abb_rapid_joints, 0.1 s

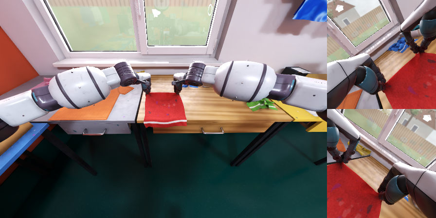R joints 122 43 -92 103 40 -56 65, 885 -86 828, 26 6 -96, 94 20 26, 0, tips 16 46 153, 27 62 155, 5 63 154. L joints 112 44 -77 103 41 -57 52, 886 106 829, 26 -6 -96, -93 26 -27, 0, tips 20 -47 154, 29 -63 155, 6 -60 154. Torso joints 266. Base. Head 0 42. Camera 266 0 1221, 74 0 -67, 0 -100 0
T_ROB_R: MoveAbsJ [122.4,42.7,-91.6,103.1,40.1,-55.6,65.0], vmax, fine, tool0;
T_ROB_R: g_MoveTo 0.0;
T_ROB_R: Set_thumb [16.0,46.5,152.8];
T_ROB_R: Set_index [26.7,62.2,154.6];
T_ROB_R: Set_middle [5.2,63.3,154.4];
T_ROB_L: MoveAbsJ [111.6,44.4,-77.1,103.1,40.7,-57.1,51.9], vmax, fine, tool0;
T_ROB_L: g_MoveTo 0.0;
T_ROB_L: Set_thumb [20.5,-46.6,153.8];
T_ROB_L: Set_index [29.3,-63.1,155.0];
T_ROB_L: Set_middle [6.1,-59.5,153.8];
Set_torso [265.9];
Set_base [0.0,0.0,0.0];
Set_head [0.1,41.9];

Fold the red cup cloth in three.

T_ROB_R: MoveAbsJ [123.5,40.8,-92.7,99.4,47.0,-56.1,60.9], vmax, fine, tool0;
T_ROB_R: Set_thumb [24.1,72.2,143.2];
T_ROB_R: Set_index [28.8,43.4,146.8];
T_ROB_R: Set_middle [6.1,55.1,150.6];
T_ROB_L: MoveAbsJ [112.9,42.5,-78.1,99.4,46.9,-59.5,48.1], vmax, fine, tool0;
T_ROB_L: Set_thumb [24.1,-73.1,144.0];
T_ROB_L: Set_index [28.8,-44.5,146.9];
T_ROB_L: Set_middle [7.1,-52.7,150.1];
Set_base [-0.1,0.1,0.0];
